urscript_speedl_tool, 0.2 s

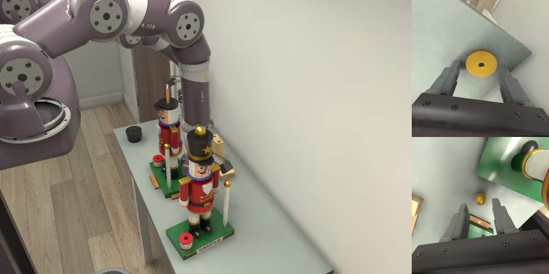R -12 722 728, 0 100 -1, -41 -1 -91, 42. L -34 759 1174, 11 99 -9, 70 -1 72, 71. Base. Camera 780, 1 59 81, 100 -1 0

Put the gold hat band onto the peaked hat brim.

speedl(in_tool([0.000, 0.000, 0.000, 0.00, 0.00, 0.00]), a=5) # right
rq_move(140) # right
speedl(in_tool([-0.001, -0.003, 0.019, 0.00, 0.00, 0.00]), a=5) # left
rq_move(64) # left
set_base([0.000, 0.000, 0.00])
